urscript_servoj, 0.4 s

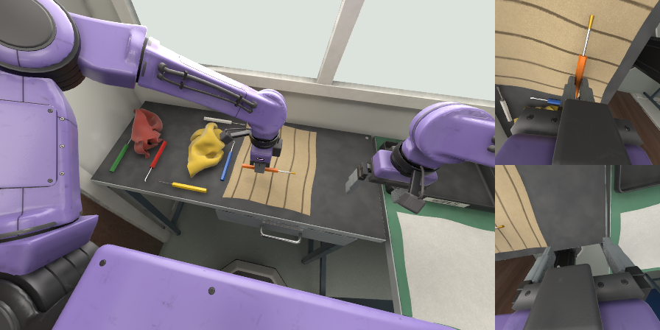R joints 159 52 28 132 -38 -81 77, 374 -230 922, 0 0 -100, -1 -100 0, 94. L joints 128 17 51 109 -40 -69 2, 426 43 860, 0 1 -100, -100 -5 0, 12. Torso joints 657. Base. Head 12 58. Camera 118 14 1358, 52 11 -85, 21 -98 0
servoj([2.7758, 0.9133, 0.4857, 2.3082, -0.6716, -1.4187, 1.3366]) # right
rq_move(0) # right
servoj([2.2317, 0.2936, 0.8954, 1.9070, -0.6981, -1.2049, 0.0392]) # left
rq_move(221) # left
set_torso([0.657])
set_base([0.000, 0.000, 0.0000])
set_head([0.2105, 1.0132])

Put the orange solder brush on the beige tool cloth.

servoj([2.7751, 0.9140, 0.4857, 2.3078, -0.6716, -1.4184, 1.3358]) # right
servoj([2.1475, 0.2226, 0.8772, 1.8722, -0.7869, -1.1180, 0.0156]) # left
rq_move(233) # left
set_base([0.000, 0.000, -0.0001])
